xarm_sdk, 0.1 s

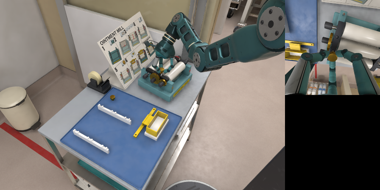R 561 6 174, 1 6 -100, 23 -97 -5, 19, tips 0 -18 151, 16 9 151, -15 9 151. Base. Camera -151 412 825, 64 -27 -72, -39 -92 0
arm.set_servo_cartesian([560.8, 6.2, 174.0, -177.1, -1.5, 13.3])
arm.set_gripper_position(111)
arm.move_thumb(0.0, -18.0, 151.1)
arm.move_index(15.9, 9.2, 151.2)
arm.move_middle(-15.2, 8.8, 150.9)
base.move(0.0, 0.0, 0.0)

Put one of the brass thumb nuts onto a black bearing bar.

arm.set_servo_cartesian([561.0, 6.3, 167.9, -176.7, -2.2, 13.3])
arm.set_gripper_position(107)
arm.move_thumb(0.0, 9.8, 134.1)
arm.move_index(-19.1, -10.8, 123.3)
arm.move_middle(19.7, -10.2, 123.9)
